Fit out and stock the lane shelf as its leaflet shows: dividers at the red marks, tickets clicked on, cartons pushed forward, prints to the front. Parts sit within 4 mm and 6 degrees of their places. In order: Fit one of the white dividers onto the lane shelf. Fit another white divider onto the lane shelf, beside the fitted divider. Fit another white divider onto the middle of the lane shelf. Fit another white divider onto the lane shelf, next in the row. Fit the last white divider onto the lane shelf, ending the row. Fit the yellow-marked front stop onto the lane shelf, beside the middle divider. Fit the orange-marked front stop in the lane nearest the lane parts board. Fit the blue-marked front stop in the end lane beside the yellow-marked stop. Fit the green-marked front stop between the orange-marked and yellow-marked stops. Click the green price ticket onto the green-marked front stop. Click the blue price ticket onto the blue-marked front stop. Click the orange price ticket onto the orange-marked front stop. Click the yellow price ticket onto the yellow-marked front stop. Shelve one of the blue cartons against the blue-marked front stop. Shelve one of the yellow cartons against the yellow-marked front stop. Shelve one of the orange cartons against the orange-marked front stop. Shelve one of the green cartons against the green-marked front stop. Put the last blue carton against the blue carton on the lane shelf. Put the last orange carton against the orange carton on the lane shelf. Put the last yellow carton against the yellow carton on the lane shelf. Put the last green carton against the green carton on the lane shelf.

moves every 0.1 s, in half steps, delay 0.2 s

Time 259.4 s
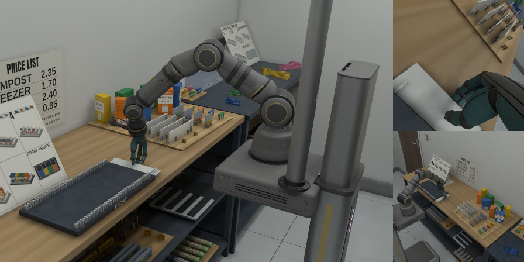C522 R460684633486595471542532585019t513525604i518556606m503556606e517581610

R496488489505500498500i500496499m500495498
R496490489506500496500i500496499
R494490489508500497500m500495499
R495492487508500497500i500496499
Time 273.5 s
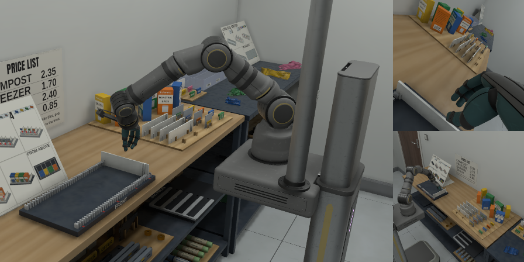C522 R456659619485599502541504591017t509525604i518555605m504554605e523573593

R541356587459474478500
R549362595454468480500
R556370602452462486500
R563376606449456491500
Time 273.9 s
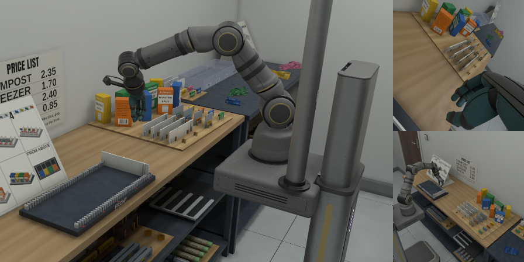C522 R462637631498598481531519593017t510525604i518555605m504554605e532564603

R571384609452450499500
R576390611456446507500
R584398612462442517500
R591404613468438523500
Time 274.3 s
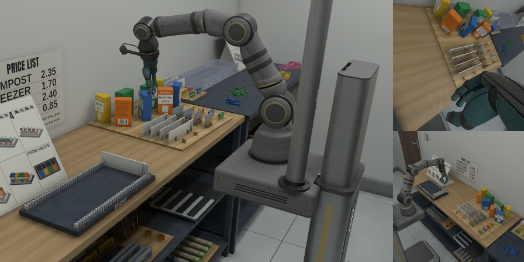C522 R473618647508590457509542590017t510525604i518555605m504554605e541560611

R600412612478436530500
R606420613489434535500
R614430610501434538500
R620440606514434539500
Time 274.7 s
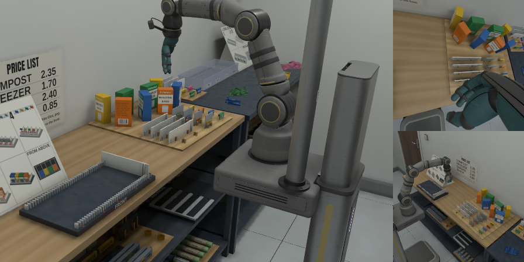C522 R487604664511584448474553580017t510525604i518555605m504554605e551557616

R629452601525434537500
R634464599537436535500
R637486591548438531500
R638508585554442526500
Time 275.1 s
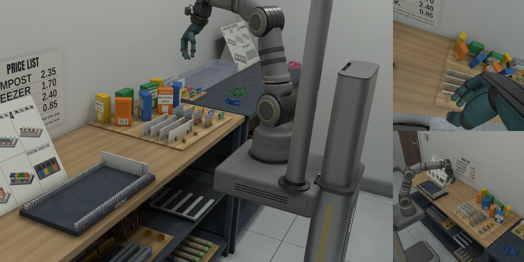C522 R507596680510591460438537569017t510525604i518555605m504554605e561554616

R629534570558450518500
R614550558556460511500
R590552543545470506500
R565544530533480503500
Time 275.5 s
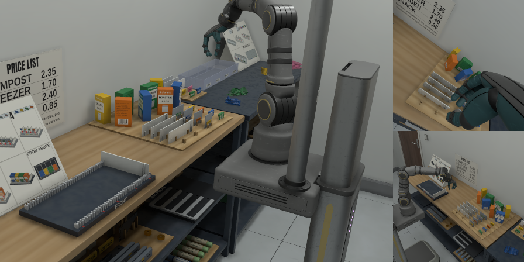C522 R527599693505599490417509555017t510525604i518555605m504554605e568552610

R540528519522488501500
R518514510511494500500
hold
hold
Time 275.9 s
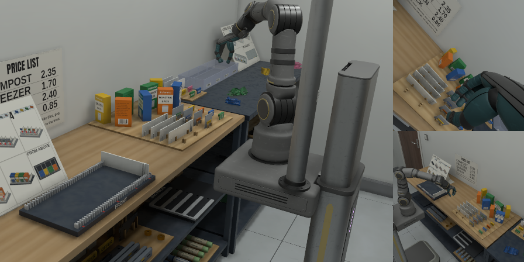C522 R535605697503600506412500548017t510525604i518555605m504554605e571551608

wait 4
R497500501
hold
hold
B504502500
B514506501
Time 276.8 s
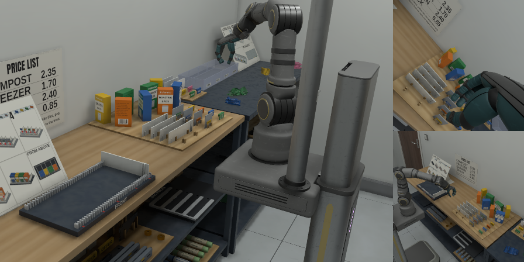C522 R535605697503600506412500548017t510525604i518555605m504554605e571551608

B524509502
B525510502
R496502500 B516507501
hold
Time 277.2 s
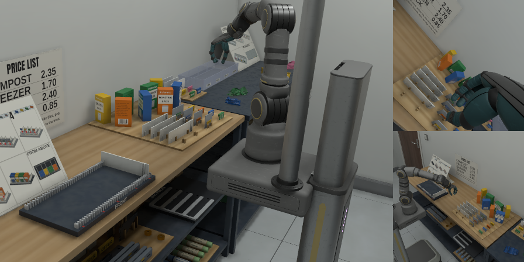C522 R525605698504600506412500547017t510525604i518555605m504554605e562551608

hold
hold
hold
R489518504
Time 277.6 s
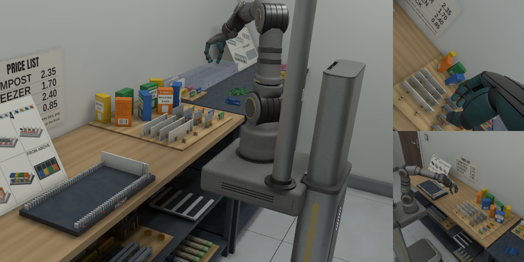C522 R525605697503600506412500547017t510525604i518555605m504554605e561551608

R483538508
R470572515
R456600522
R447624527
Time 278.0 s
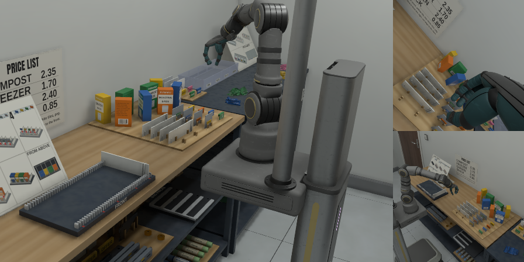C522 R523610698503600506412500547017t510525604i518555605m504554605e560552610

R442636529
R440642529
R440646529
R440646529
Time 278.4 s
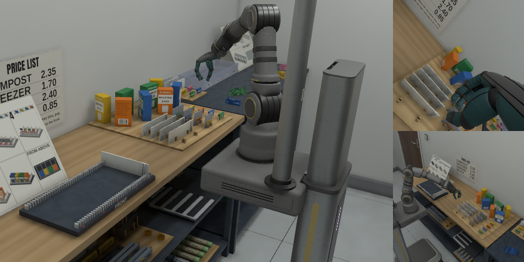C522 R514629703504600506412500547017t510525604i518555605m504554605e554554619

R439646530
R440642529
R442634528
R454610522
